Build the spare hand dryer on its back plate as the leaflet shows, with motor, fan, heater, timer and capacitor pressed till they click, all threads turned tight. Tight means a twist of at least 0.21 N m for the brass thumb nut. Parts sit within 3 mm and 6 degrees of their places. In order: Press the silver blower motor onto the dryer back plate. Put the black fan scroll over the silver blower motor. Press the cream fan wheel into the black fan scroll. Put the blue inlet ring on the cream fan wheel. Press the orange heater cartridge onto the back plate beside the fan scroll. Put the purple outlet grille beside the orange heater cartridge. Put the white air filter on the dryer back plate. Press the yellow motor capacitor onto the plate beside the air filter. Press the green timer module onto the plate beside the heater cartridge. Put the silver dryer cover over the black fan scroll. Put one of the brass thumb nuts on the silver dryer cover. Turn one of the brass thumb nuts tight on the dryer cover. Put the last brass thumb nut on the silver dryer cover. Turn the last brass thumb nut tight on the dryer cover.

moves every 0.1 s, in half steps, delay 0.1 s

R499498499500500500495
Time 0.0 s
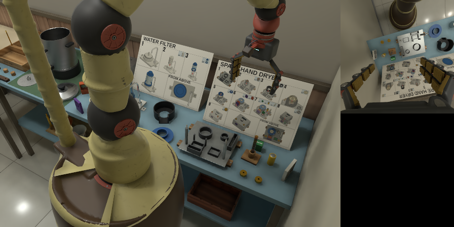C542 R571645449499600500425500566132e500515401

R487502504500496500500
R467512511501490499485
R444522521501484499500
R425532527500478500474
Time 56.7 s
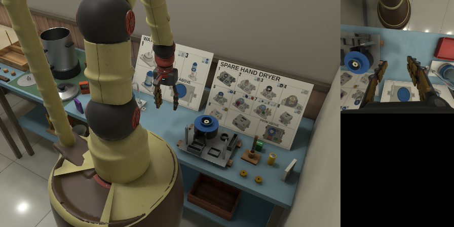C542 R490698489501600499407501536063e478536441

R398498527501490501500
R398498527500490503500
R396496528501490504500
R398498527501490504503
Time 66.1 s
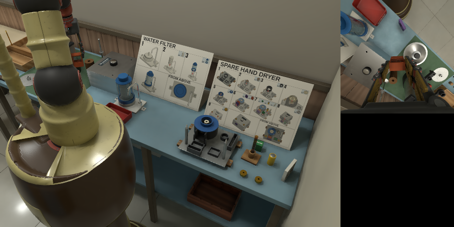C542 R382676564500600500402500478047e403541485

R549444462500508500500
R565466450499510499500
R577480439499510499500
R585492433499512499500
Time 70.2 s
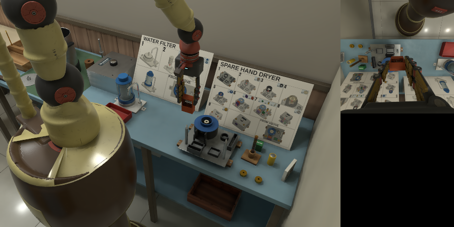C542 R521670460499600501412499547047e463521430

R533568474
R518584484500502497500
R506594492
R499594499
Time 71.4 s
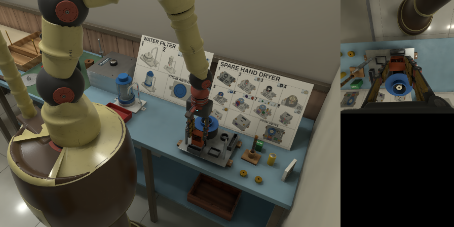C542 R527710455500600500413500550047e489545438

hold
hold
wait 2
R494496503
R493496504
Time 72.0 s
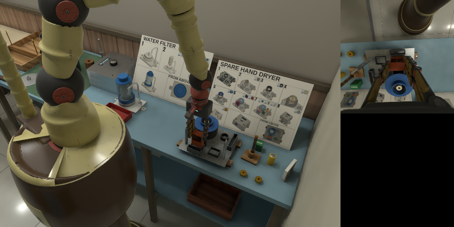C542 R527711455500600500413500550047e489545438

hold
hold
hold
hold
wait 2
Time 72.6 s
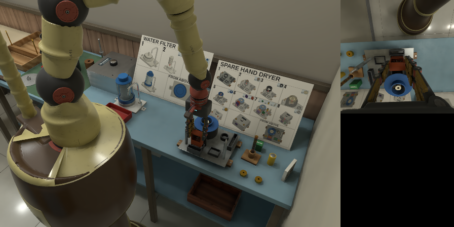C542 R527710456500600500413500550047e489545439

R500498500
R503502503
R504504504500498500500
R500506503
R497508500
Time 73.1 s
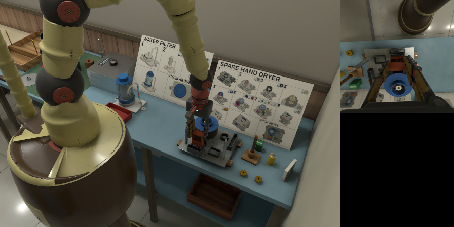C542 R528712457500600500413500549047e490546439

R496508498
R499506499
R499508499
R499508499
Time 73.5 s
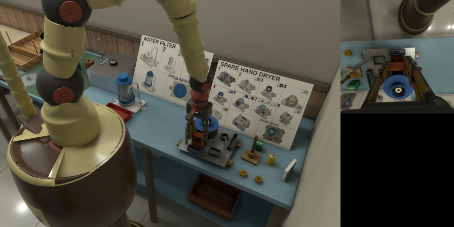C542 R528714457500600500413500549047e491548440

R499510499
R499512499
R499514499
R499512499
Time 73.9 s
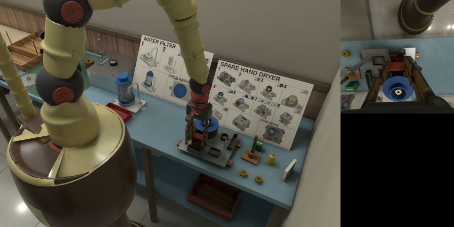C542 R528716457500600500413500549047e492549440

R497516497
R497520497
R499522499
R499522499
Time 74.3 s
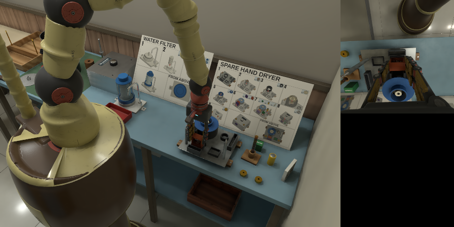C542 R528717457500600500413500549047e493551441

R499498499
hold
hold
hold
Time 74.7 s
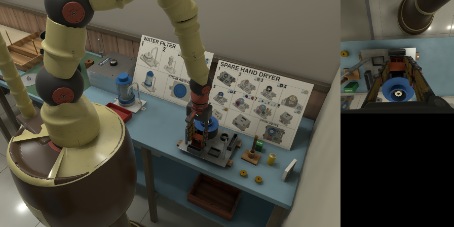C542 R528717457500600500413500549047e493550441

hold
hold
R497496497
R497494497
hold
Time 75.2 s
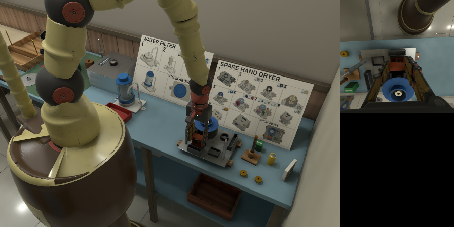C542 R528717457500600500413500549047e493550441

hold
R496494498499500499510
R496494498499500499506
hold
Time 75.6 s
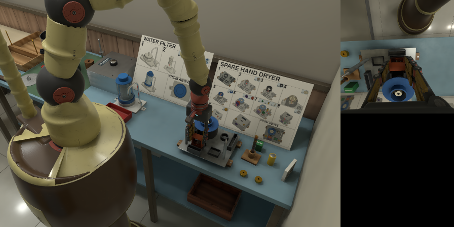C542 R527717457501600500413500549047e492550441

hold
hold
R499496499
hold
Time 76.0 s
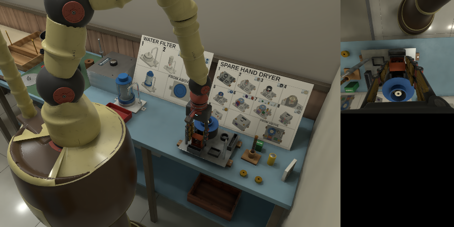C542 R527717456501600500413501549053e492550441

hold
hold
hold
R497470500
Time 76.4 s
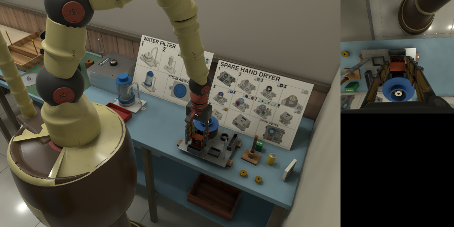C542 R527717456501600500413501549053e492550441

R497442500
R500412500500500500500
R494400500
R488400505
